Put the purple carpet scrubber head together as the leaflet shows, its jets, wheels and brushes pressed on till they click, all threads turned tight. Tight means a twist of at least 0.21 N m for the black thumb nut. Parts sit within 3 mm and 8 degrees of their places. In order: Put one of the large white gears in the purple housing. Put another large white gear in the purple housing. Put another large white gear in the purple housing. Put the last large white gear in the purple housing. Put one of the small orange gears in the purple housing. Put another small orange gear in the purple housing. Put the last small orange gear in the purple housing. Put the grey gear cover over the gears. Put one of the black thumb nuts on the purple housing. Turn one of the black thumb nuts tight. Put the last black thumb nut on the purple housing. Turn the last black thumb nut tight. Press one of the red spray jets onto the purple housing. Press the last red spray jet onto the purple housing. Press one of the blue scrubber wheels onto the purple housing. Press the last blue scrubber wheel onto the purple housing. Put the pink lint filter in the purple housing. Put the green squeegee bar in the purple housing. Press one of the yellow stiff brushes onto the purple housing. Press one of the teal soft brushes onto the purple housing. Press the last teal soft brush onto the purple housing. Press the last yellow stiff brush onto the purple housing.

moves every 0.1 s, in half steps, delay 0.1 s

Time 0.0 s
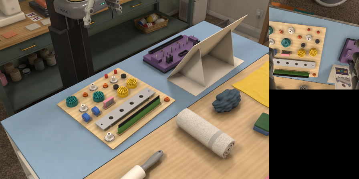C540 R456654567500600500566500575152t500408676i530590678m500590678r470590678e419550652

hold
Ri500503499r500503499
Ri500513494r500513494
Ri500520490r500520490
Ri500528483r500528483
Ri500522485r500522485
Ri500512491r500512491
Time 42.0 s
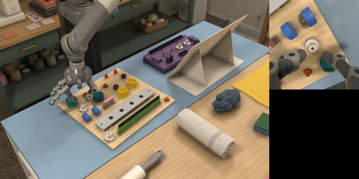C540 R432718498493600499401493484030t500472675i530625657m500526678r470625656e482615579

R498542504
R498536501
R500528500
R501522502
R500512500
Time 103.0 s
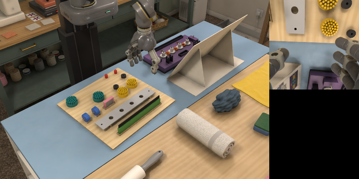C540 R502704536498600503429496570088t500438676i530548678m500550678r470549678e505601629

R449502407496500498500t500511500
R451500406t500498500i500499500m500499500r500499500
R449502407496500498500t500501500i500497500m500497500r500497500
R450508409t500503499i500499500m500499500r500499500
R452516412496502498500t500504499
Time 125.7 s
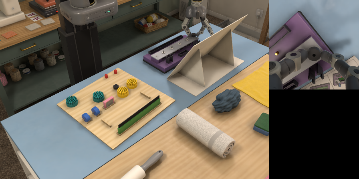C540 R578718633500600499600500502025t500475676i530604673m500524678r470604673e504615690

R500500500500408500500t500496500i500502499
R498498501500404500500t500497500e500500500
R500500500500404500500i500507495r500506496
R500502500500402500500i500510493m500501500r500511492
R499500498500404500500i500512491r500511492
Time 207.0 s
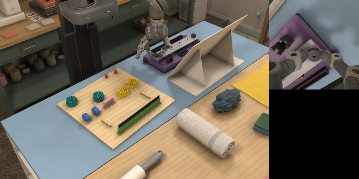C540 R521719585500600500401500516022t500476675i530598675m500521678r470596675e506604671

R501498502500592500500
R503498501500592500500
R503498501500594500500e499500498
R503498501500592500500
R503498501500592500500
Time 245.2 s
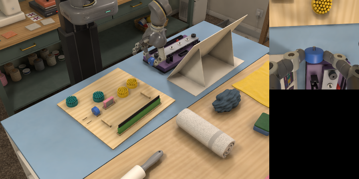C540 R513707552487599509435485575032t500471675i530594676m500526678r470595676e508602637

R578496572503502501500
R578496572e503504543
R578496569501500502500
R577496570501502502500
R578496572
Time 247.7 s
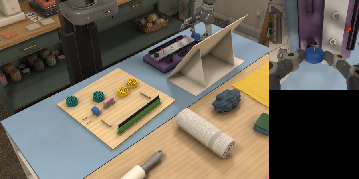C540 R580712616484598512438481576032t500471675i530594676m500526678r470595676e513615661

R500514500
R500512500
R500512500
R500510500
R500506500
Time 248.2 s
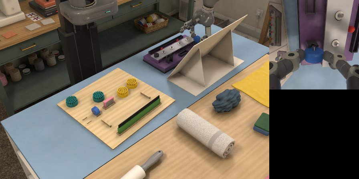C540 R580716616484598512438481576032t500471675i530594676m500526678r470595676e514617660

hold
hold
R500506500t500519493i500501500m500471488
R500514500t500526490m500462482
R498518501m500461481
R498518501t500527490m500460481
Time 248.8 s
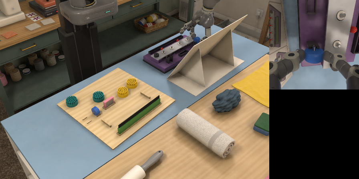C540 R580718616484598512438481576031t500471675i530595676m500526677r470595676e514618660

R500514500i500499500
R500512500
R500516500
R500520500
R500522500500500500500
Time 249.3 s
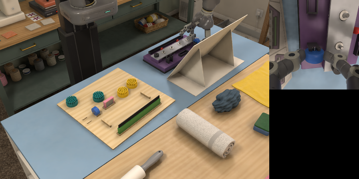C540 R580720616484598512438481576031t500472675i530594676m500527677r470595676e515619660

R500520500
R498512501
R498504501
R498498501
R498492501
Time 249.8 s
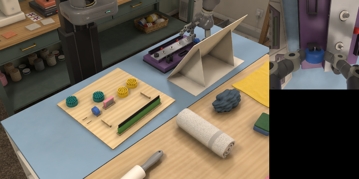C540 R580720615484598512438481576031t500472675i530594676m500527677r470595676e514619660

R501492502
hold
Rt500527489
hold
Rt500521492m500469487
Rt500507498m500489497
Rt500499500m500501500
Rt500498500m500502500
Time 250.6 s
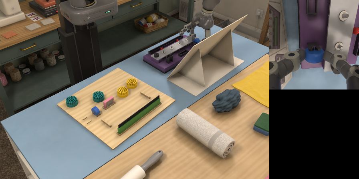C540 R580719616484598512438481576032t500471676i530594676m500527678r470595676e514619661

Rt500497500m500503500
Rt500496500m500504500
R497500499t500493500i500514493m500507500r500514493
Ri500517491r500520489
Ri500517490r500520488
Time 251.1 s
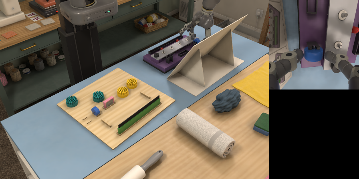C540 R580719616484598512438481576044t500465676i530601673m500533678r470602673e514618661

Ri500516489r500516489
R500498500i500513490r500511491
R500482500i500510492r500507494
R495466496t500497500m500503500
R478460480i500503497r500502498
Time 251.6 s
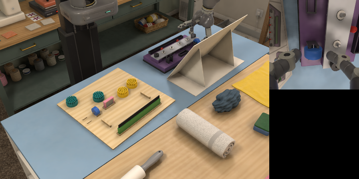C540 R580716616484598512438481576050t500462676i530622659m500535678r470623658e514617661

R458464463
R439478444500498500500
R427490432m500501500e490476499
R421498427499500498500e492480495
R420502428e495484489
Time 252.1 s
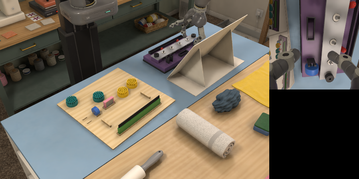C540 R566710602485598512437482576055t500460676i530624657m500538678r470624657e511609660

R420502428500498500500e496488482
R421500427e497490476
R420500428498498501500
R420500428497498499500
R420502428499498498500
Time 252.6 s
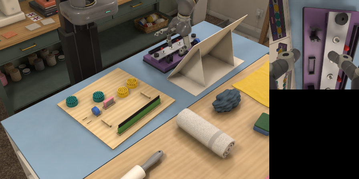C540 R544710581486598511436482574055t500460676i530624657m500538678r470624657e510605655

R421502427
R422502428
R421500429499498498500e500504458
R421500429
R420502428497498499500
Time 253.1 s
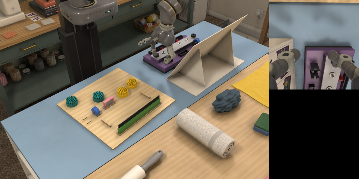C540 R522710561488599511434484573055t500460676i530624657m500538678r470624657e509604643

R421502427497498499500
R420502428
R420502428499498498500
R421500427e489512436
R422500428499498498500e486516436
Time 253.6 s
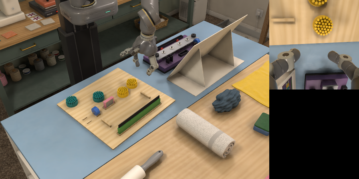C540 R500711540489599510432485572055t500460676i530624657m500538678r470624657e507605626

R422502428
R420502428
R420500428497498499500
R421502429
R422502428499498498500
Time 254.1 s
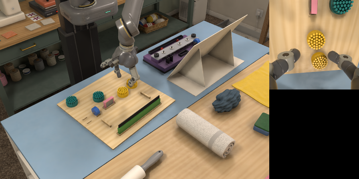C540 R478711520490599510431486571055t500460676i530624657m500538678r470624657e501609607

R422502428
R420500428e458522432
R421502429496500498500e453524433
R423504430496498498500e447522434
R430510437e449524440
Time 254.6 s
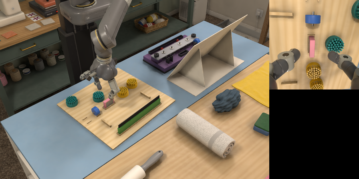C540 R457712499491599510430487570055t500460676i530624657m500538678r470624657e489614586

R448518450e459526453
R472530475e478524472
R493532493e498522489
R500522500
hold
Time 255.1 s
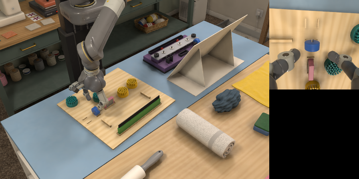C540 R447719490491599509430487570055t500460676i530624657m500538678r470624657e480621575

hold
hold
R499514503
R499528503
R499536503
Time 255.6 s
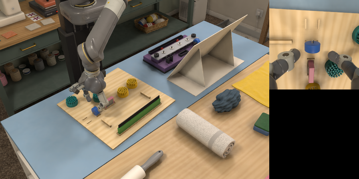C540 R447721491491599509430488570055t500460676i530624657m500538678r470624657e480622575

R500536500
R501530502
R500522500
R500510500
hold
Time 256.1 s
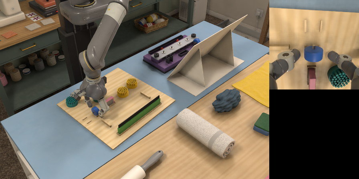C540 R447729491491599509430488570055t500460676i530624657m500538678r470624657e481627574

hold
Rt500504500m500496500
Rt500505500m500495500
Rt500505500m500495500
Rt500505500m500495500
Rt500505500m500495500
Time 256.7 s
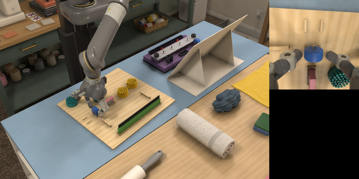C540 R447729491491599509430488570046t500464676i530624657m500534678r470624657e481627574

Rt500505500m500495500
Rt500505500m500495500
Rt500505500m500495500
Rt500501500m500495500
Rt500503499i500500501m500495498r500499501
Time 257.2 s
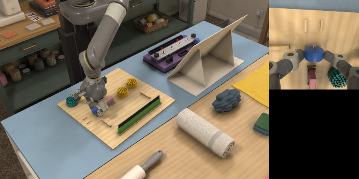C540 R447729491491599509430488570035t500469676i530624657m500528678r470624657e481627574

Rt500510497i500497503m500485495r500495504
Rt500516494i500493506m500477491r500493506
Rt500517494i500491508m500477491r500492506
Rt500517494i500491507m500476491r500492506
Rt500516495i500494504r500492506
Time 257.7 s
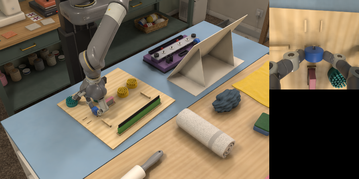C540 R447729491491599509430488570032t500471675i530615666m500526677r470617663e481627574

Ri500495503r500492505
Ri500498501r500492505
R500498500r500492505
R500482500r500492505
R500462500r500492504
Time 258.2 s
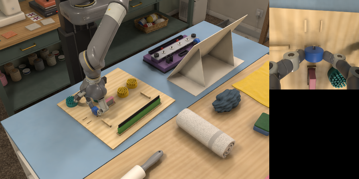C540 R447728491491599509430488570032t500471675i530603673m500526677r470605671e481627574

R503440505r500491504
R510428513
R535434533
R560452555503502501500
R576470568
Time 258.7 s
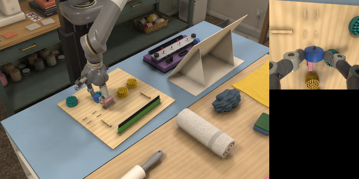C540 R452712496492599508430488570032t500471675i530603673m500526677r470595676e483616580

R577484575502502503500e558478574
R577490575
R580492575502502503500
R579492573
R577494575503502501500
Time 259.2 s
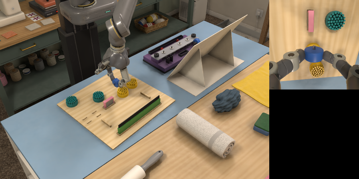C540 R473708517489599509431486571032t500471675i530603673m500526677r470595676e497609600

R577492575503504501500
R577492575502504503500e527490573
R579492573e524492572
R579494573504502502500e518490567
R576492573
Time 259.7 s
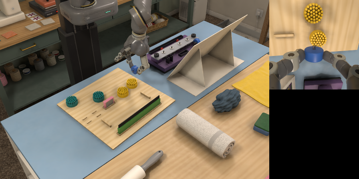C540 R495706538488599510434485573032t500471675i530603673m500526677r470595676e505604622

R576492573503502501500
R579492573501502502500
R579494573501502502500
R579494573503502501500
R576492573503502501500e504498552
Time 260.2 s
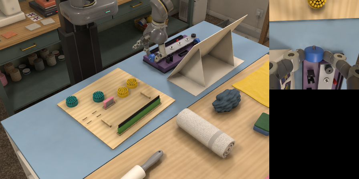C540 R516704559487598511436483575032t500471675i530603673m500526677r470595676e507600640

R577492575
R576496573501500502500
R568504564501502502500
R552512550
R529524527
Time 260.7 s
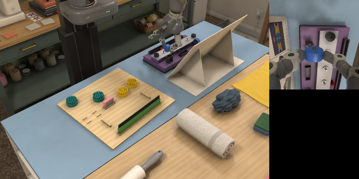C540 R536704578485598512437482576032t500471675i530603673m500526677r470595676e507600653

R510532508
R500522500
R499506498502500499500
hold
hold
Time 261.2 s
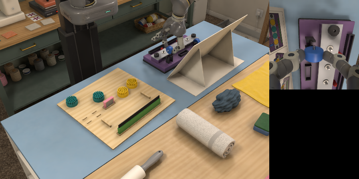C540 R538709581485598512437481576032t500471675i530603673m500526677r470595676e509603654

R499510498
R499520498498502501500
R499522498
R500518500
R499514498
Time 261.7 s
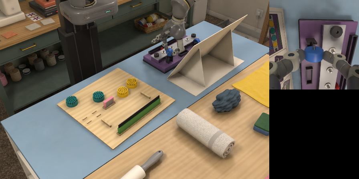C540 R538712580485598512438481576032t500471675i530603673m500526677r470595676e510605654

R499512498
R500512500
R500510500
hold
hold
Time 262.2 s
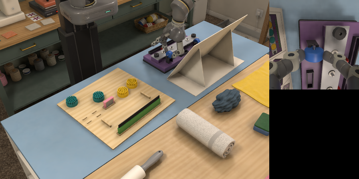C540 R538716580485598512438481576032t500471675i530603673m500526677r470595676e511607653

R498500501
hold
R500500500
hold
R500504500t500523492m500465485r500501500
R500510500t500527490m500461482
R500516500m500461481r500500501
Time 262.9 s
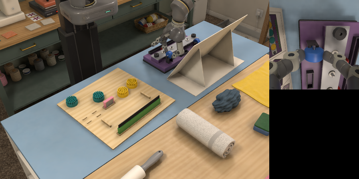C540 R538716580485598512438481576032t500471675i530603673m500526677r470595676e511607653

R500518500i500505497m500460481r500499501
R500516500
R500512500
R500512500
R500518500e506516501
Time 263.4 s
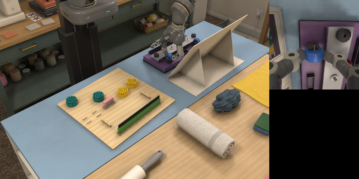C540 R538720580485598512438481576031t500472675i530607671m500526677r470595676e512609653

R500520500
hold
R498516501
R498508501
R498500501
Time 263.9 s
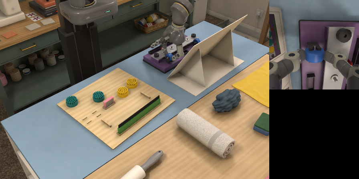C540 R538720580485598512438481576031t500472675i530608670m500527677r470595676e512610653

R498494501
R498490501
hold
Rt500527489m500461482r500499500
hold
hold
